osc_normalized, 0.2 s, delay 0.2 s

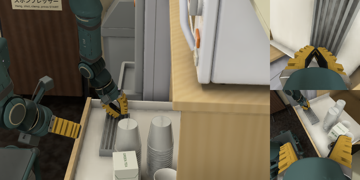R 408 -190 260, 33 66 -67, 92 -39 8, 87. L 528 203 43, 47 -1 -88, -88 1 -47, 0. Camera 640 -1016 871, -4 85 -52, 100 6 1

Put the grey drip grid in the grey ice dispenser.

[0.000, 0.000, 0.000, 0.000, 0.000, 0.000, -1.00, -0.035, 0.023, -0.003, 0.008, 0.002, 0.202, 1.00]
